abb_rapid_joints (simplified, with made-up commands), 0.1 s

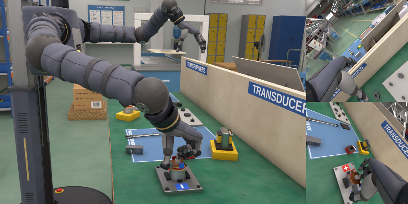R joints 62 70 -73 47 128 -67 -86, 523 -594 42, 5 -2 -100, 68 73 2, 28, tips 16 17 107, 16 77 107, 6 43 74, -10 42 64, -21 39 58. L joints 86 25 -62 92 53 -97 55, 617 89 283, 0 0 -100, -100 0 0, 96, tips 15 12 123, 21 -106 124, 4 -106 125, -13 -107 122, -28 -104 102. Torso joints 657. Base. Camera 464 -1218 358, -1 97 -24, 100 2 2
T_ROB_R: MoveAbsJ [62.5,70.3,-72.6,46.5,128.1,-67.0,-85.7], v10, fine, tool0;
T_ROB_R: g_MoveTo 28.3;
T_ROB_R: Set_thumb [16.2,17.1,106.8];
T_ROB_R: Set_index [16.0,77.4,107.4];
T_ROB_R: Set_middle [6.2,43.3,73.9];
T_ROB_R: Set_ring [-9.7,41.6,64.2];
T_ROB_R: Set_little [-21.4,38.8,58.5];
T_ROB_L: MoveAbsJ [85.9,25.0,-62.4,91.8,53.4,-97.0,55.3], v10, fine, tool0;
T_ROB_L: g_MoveTo 96.0;
T_ROB_L: Set_thumb [15.1,12.0,123.1];
T_ROB_L: Set_index [21.1,-105.7,124.2];
T_ROB_L: Set_middle [4.0,-106.2,125.3];
T_ROB_L: Set_ring [-12.5,-106.9,121.5];
T_ROB_L: Set_little [-28.1,-104.4,102.2];
Set_torso [657.0];
Set_base [0.0,0.0,0.0];

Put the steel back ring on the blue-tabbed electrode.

T_ROB_R: MoveAbsJ [63.9,71.4,-72.3,48.6,126.8,-67.6,-83.6], v100, fine, tool0;
T_ROB_R: Set_thumb [16.3,17.1,106.8];
T_ROB_R: Set_index [16.4,77.2,107.8];
T_ROB_R: Set_middle [6.2,43.4,73.7];
T_ROB_R: Set_ring [-9.8,40.6,65.2];
T_ROB_R: Set_little [-21.1,38.8,58.8];
Set_base [-0.1,0.0,0.0];
